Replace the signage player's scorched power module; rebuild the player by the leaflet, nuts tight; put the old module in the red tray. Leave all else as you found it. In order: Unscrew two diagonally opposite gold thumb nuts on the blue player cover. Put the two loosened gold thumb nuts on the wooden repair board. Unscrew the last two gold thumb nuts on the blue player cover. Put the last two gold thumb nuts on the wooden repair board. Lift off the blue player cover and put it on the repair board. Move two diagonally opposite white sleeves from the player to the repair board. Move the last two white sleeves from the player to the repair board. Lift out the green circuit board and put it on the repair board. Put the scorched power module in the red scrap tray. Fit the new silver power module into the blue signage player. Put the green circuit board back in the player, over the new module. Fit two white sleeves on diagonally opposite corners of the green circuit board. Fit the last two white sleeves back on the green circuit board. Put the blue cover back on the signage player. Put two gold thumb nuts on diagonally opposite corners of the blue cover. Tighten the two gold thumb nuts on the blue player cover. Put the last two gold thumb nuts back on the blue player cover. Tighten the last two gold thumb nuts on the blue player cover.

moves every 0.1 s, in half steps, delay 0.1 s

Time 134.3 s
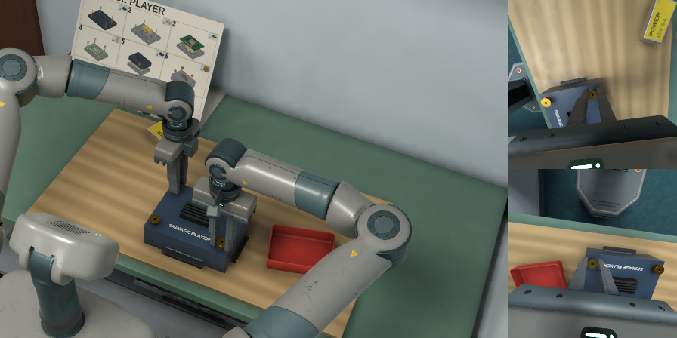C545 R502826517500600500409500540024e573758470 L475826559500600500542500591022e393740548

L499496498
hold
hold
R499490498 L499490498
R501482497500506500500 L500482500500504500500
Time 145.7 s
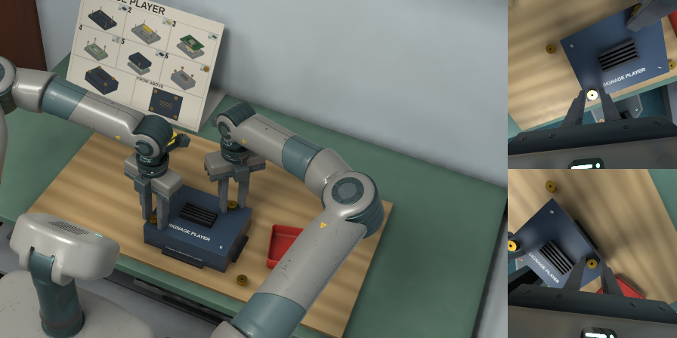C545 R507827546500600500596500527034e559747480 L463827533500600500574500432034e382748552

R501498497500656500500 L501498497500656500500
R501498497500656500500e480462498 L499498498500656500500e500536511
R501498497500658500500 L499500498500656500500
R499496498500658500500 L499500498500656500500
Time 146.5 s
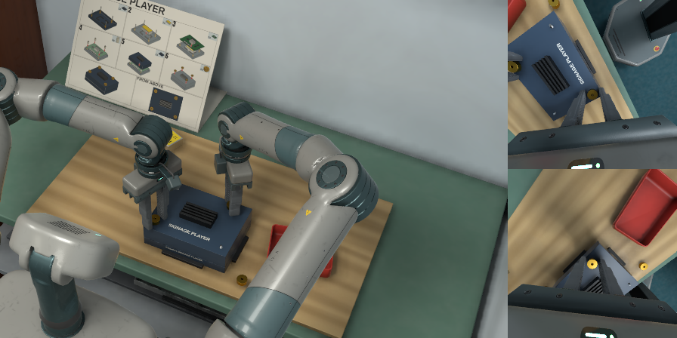C545 R507827546500600500513500401034e553735478 L463827533500600500423500436034e382758555

R499498498500618500500 L499498498501656502500e505528507
R501498497499572498500 L499498498501656502500
R501498497 L501498497500624500500
L501498497500576500500
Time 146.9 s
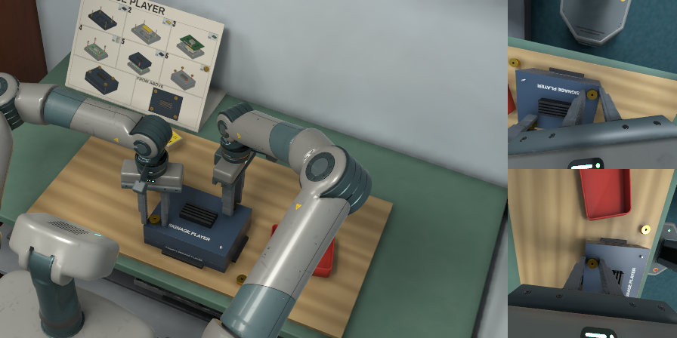C545 R507827546500600500455500411034e549729477 L463827533500600500401500515034e382762556

L499498498500536500500
hold
hold
hold
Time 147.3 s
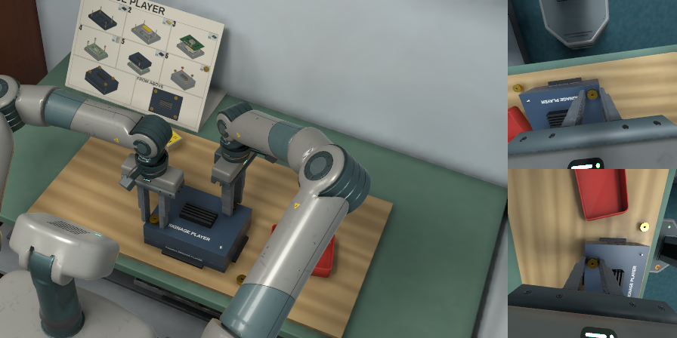C545 R507827546500600500452500412034e548729478 L463827533500600500408500538034e382764556

R499498498500498500479 L501500497500498500479
L501500497500490500500
L499498498500450500500
R499498498503496501500 L499498498500408500500e498482496
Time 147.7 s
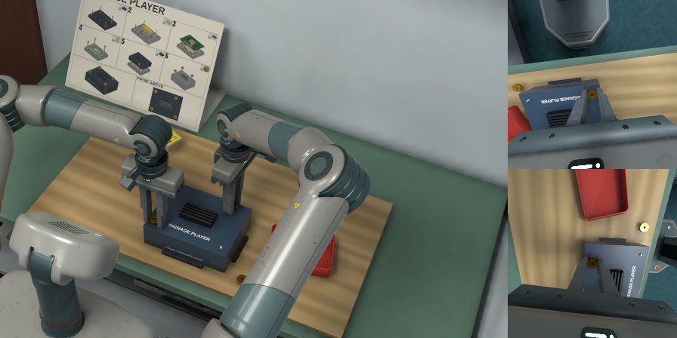C545 R507827546500600499453500412023e548729478 L463827533500600500407500536023e382764556

R499498498503458501500e508512503 L499498498500372500500
R499498498500412500500 L499498498500354500500
R499498498500374500500 L499498498500348500500
R499498498500356500500 L499498498500344500500
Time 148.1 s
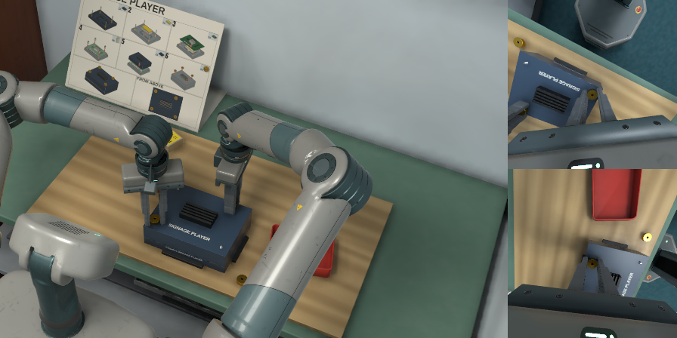C545 R507827546500600500478500402023e549730478 L463827533500600500405500470023e382761555

R499498498500348500500 L499498498500344500500e501472493
R501498497501344502500 L499498498500344500500
R501498497501344502500 L500498500500344500500
R501498497500344500500e523544507 L500498500500344500500e503470492
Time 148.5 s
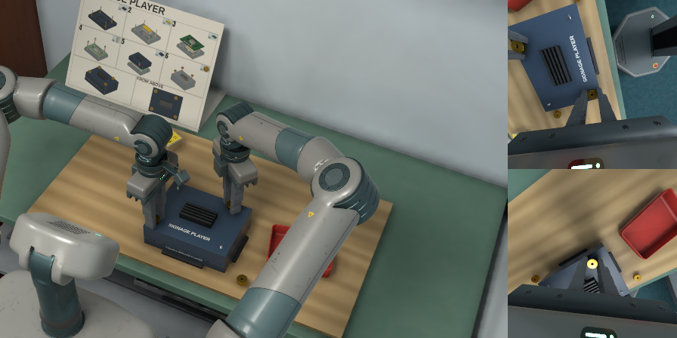C545 R507827546501600500557500418023e554737478 L463827533500600500459500409023e382757554

R501498497500344500500 L500498500500344500500
R501498497500344500500 L502498499502344499500
R501498497500344500500 L500498500503342501500e504468489
R501498497500344500500 L500498500503342501500
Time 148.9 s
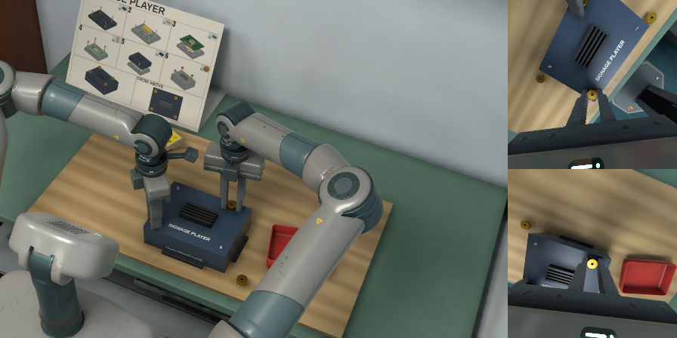C545 R507827546500600500599500489023e558743479 L463827533500600500542500409022e381752553

R501498497500344500500e511536506 L500498500503342501500
R501498497500344500500 L500498500503344501500e505462487
R501498497500344500500 L500498500503344501500
R503498497500344500500 L500498500501344502500
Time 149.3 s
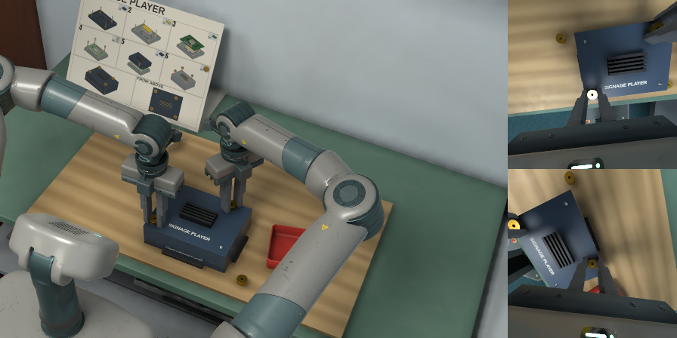C545 R507827546500600500574500567023e560749480 L463827533500600500596500473022e382746551

R503498497500344500500 L500498500501344502500e511460484
R503498497499344498500 L500498500501344502500
R503498497499344498500e503526507 L498498501503350501500
R503498497499344498500 L498498501503390501500
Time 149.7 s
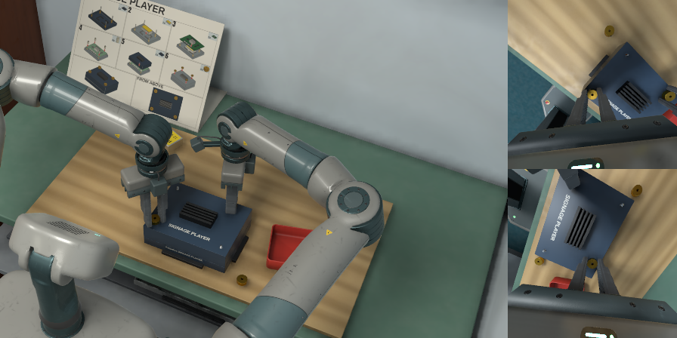C545 R507827546500600500498500600023e562754480 L464827533500600500584500554022e382740549

R504498498500348500500 L498498501501436502500
R504498498500386500500
R504498498500432500500
hold
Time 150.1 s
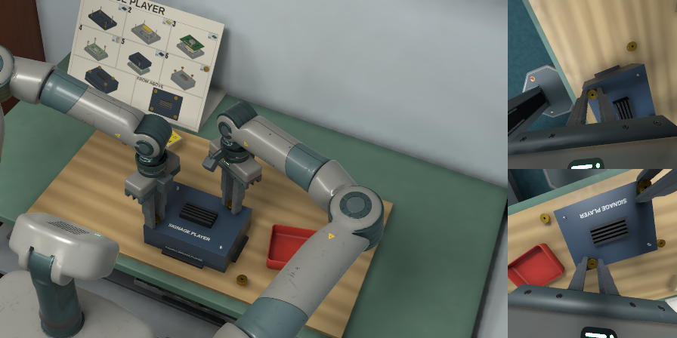C545 R507827546499600500431500572023e563758481 L464827533500600500558500581022e383736547

hold
hold
hold
R499498498500500500500
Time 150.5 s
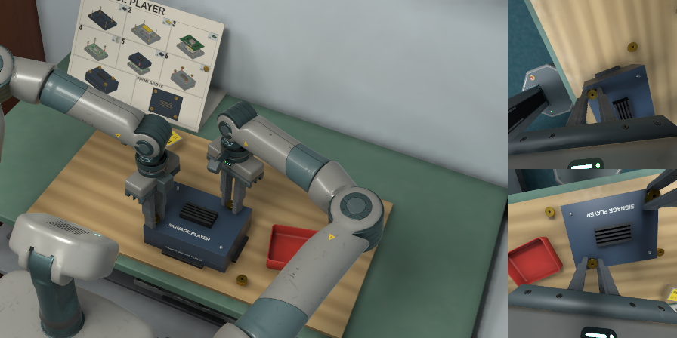C545 R507827546499600500425500566023e563759481 L464827533500600500558500582022e383736547

hold
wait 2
R502498499501546497511e493478499 L497498499501502502512
R502498499501592497500 L497498499501504502500
R502498499502630499500 L497498499500540500500
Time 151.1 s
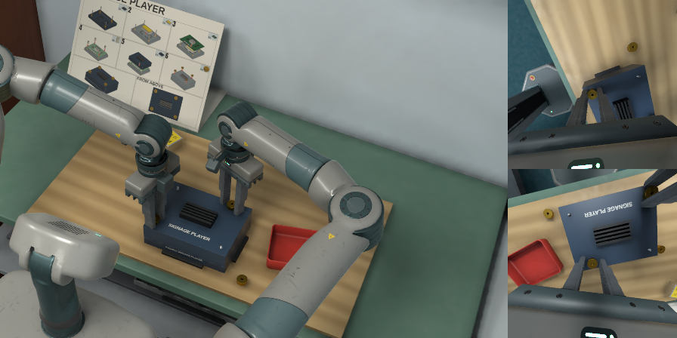C545 R507827546500600500432500574034e563758481 L464827533500600500558500582022e383736547

R499498498500646500500 L499498498500586500500
R499498498500652500500e492474497 L499498498500624500500
R499498498500656500500 L501500497500644500500
R499498498500656500500 L499498498500652500500e498540516
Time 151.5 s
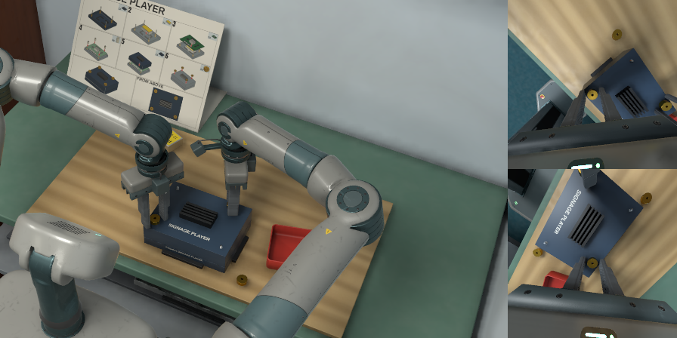C545 R507827546500600500504500600034e561753481 L463827533500600500587500549034e382739548

R498498496501656502500 L499500498502656499500
R499498498501656502500e488468497 L499498498502656499500
R499496498500656500500 L499498498500656500500
R499498498500656500500 L499498498500656500500
